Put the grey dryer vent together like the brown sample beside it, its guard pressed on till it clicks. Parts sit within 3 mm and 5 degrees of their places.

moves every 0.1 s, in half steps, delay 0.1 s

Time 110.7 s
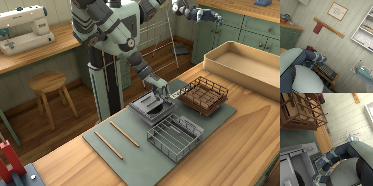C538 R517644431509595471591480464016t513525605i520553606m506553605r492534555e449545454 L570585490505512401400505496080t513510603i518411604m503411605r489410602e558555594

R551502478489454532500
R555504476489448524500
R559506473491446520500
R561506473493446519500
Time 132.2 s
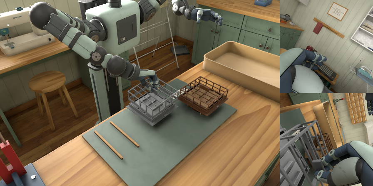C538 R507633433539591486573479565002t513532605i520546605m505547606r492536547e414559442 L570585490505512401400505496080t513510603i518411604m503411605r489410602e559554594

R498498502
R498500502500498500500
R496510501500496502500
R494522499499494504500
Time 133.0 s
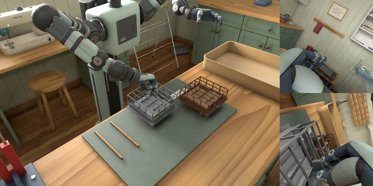C538 R506638433537592487571481568002t513532605i520546605m505547606r492536547e416560440 L570585490505512401400505496080t513510603i518411604m503411605r489410602e558554594

R498502512498500500500
R500502512494500501500
R499504510492500499500
R499504508492500499500
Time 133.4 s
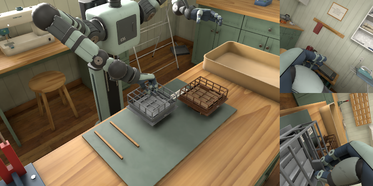C538 R506639435537592484571483568002t513532605i520546605m505547606r492536547e416559441 L570585490505512401400505496080t513510603i518411604m503411605r489410602e558554594

R499504506492500499500
R499504504
R498506502496500501500
R498508502
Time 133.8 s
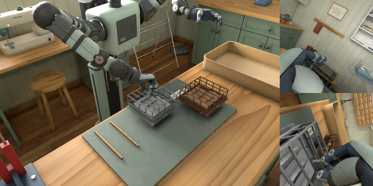C538 R506640436537591480571486569002t513532605i520546605m505547606r492536547e417558441 L570585490505512401400505496080t513510603i518411604m503411605r489410602e558554594

hold
hold
hold
R500504500t502521491i497489495m499490494r500500501
R500510500t504533481i496482491m499484490
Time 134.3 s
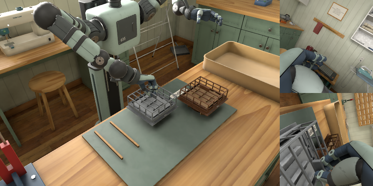C538 R506641436537591479571486569002t513532605i520546605m505547606r492536547e417559441 L570585490505512401400505496080t513510603i518411604m503411605r489410602e558554594

R500512500t506538475i495479489m499481488
R498512500500502500500i496479489r500500499
R498514502
R498520502
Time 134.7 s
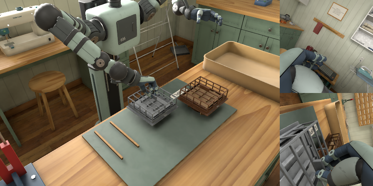C538 R506643435537590479571486569000t512534604i520545605m505546605r492536548e418560440 L570585490505512401400505496080t513510603i518411604m503411605r489410602e559554594

R498526500
R496530501
hold
R498526500
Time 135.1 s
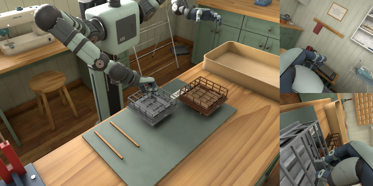C538 R506644435539590479571485568000t511534604i520545605m505546604r492536547e419560439 L569585491505512401400506496080t513510603i518411604m503411605r489410602e559555594

R498520500
R498512500
R498504500
R498498500
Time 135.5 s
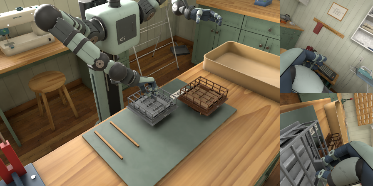C538 R506643435538590479572486568000t512533604i520545605m505546604r492536547e419560439 L569585491505512401400505496080t513510603i518411604m503411605r489410602e559555594

R498494500
R498492500
R498492502
hold
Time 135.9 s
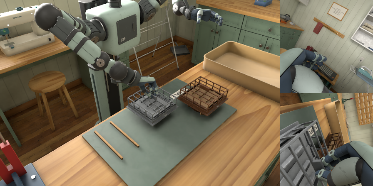C538 R506643435537591479572486568000t512533604i520545605m505546605r492536547e418559440 L570585490505512401400505496080t513510603i518411604m503411605r489410602e558555594

hold
hold
hold
R498500502
R498502502
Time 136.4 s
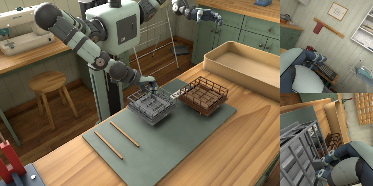C538 R506642435537591479572486568000t512533604i520545605m505546605r492536547e418559440 L570585490505512401400505496080t513510603i518411604m503411605r489410602e558554594

R498502502
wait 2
Rt502521491i498489496m499490495
Rt499500500i500499500m500499500
Rt500499500i500501500m501500500
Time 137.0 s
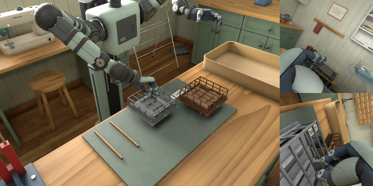C538 R506643435537591479572486568000t512533604i520545605m504546605r492536547e418559440 L570585490505512401400505496080t513510603i518411604m503411605r489410602e558554594

Rm501501500
Rt500501499i499501499
Rt500500499i499501499m500501499
Rt500496499i500505499m500505499
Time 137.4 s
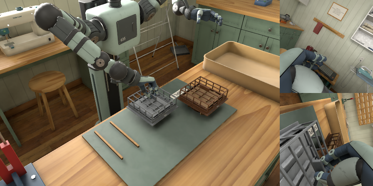C538 R506643435537591479572486568004t512531604i520547606m505548606r492536547e418559440 L570585490505512401400505496080t513510603i518411604m503411605r489410602e558554594

Rt500491500i500510500m500510499r500499504
Rt500489500i500511500m500511500r500498505
Rt500490501i500510501m500510501r500498506
Rm500505501r500499505
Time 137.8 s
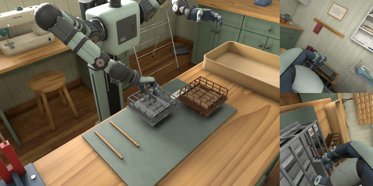C538 R506643435537591479572486568023t512523604i520557605m505558605r492534551e418559440 L570585490505512401400505496080t513510603i518411604m503411605r489410602e558554594

Rt500494501i500503500
Rt500493501i500504500
hold
Rt501492501i500504501
R498502500t501491501i501505501
R496488501500500498500
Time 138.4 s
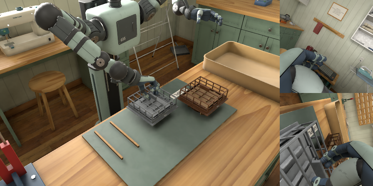C538 R506643435537591479572486568027t512521604i519559605m505562605r492533555e418559440 L570585491505512401400505496080t513510603i518411604m503411605r489410602e558554594

R494462503497500496500t501490501i501506501
R489448506t501492500i500502500
R484452513495500497500t500501500i500498500e465484521
R480460515t499504500
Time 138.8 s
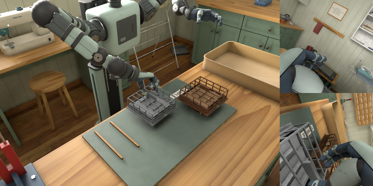C538 R505637436538590478572486568038t513512605i520564606m505562605r492533555e415556443 L570585490505512401400505496080t513510603i518411604m503411605r489410602e559554594

R478466515498500498500t499505500e473484524
R480468513e522438551
R478464513498500498500e572402580
R474458516e592404592
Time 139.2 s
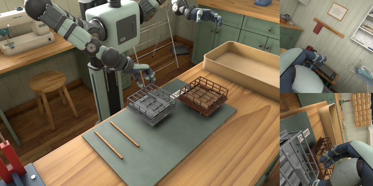C538 R501630438540589477572486568033t512516605i520562606m505562605r492533555e411550450 L570585490505512401400505496080t513510603i518411604m503411605r489410602e558555594

R480466515500500498500e566444563
R489484508e530480524
hold
hold
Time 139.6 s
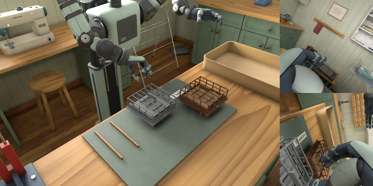C538 R497623441540588476572486568033t512516605i520562606m505562605r492533555e424536464 L570585491505512401400505496080t513510603i518411604m503411605r489410602e558555594

hold
hold
R501498506
hold
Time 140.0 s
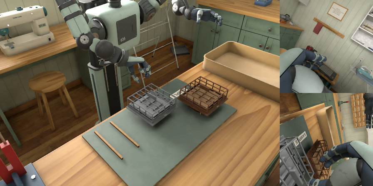C538 R497623440540588476571486569033t512516605i520562606m505562605r492533555e424537463 L570585490505512401400505496080t513510603i518411604m503411605r489410602e558555594

R498500502
hold
hold
hold
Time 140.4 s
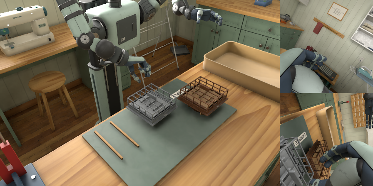C538 R497623440540588476571486569033t512516605i520562606m505562605r492533555e424537463 L570585490505512401400505496080t513510603i518411604m503411605r489410602e558555594

hold
hold
hold
hold
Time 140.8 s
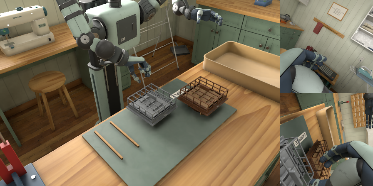C538 R497623440540588476571486569033t512516605i520562606m505562605r492533555e424537463 L570585490505512401400505496080t513510603i518411604m503411605r489410602e558555594

hold
hold
hold
hold
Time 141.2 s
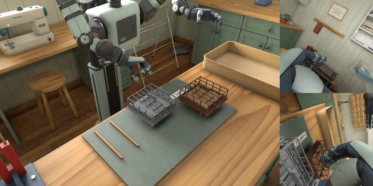C538 R497623440540588476571486569033t512516605i520562606m505562605r492533555e424537463 L570585490505512401400505496080t513510603i518411604m503411605r489410602e558555594

done
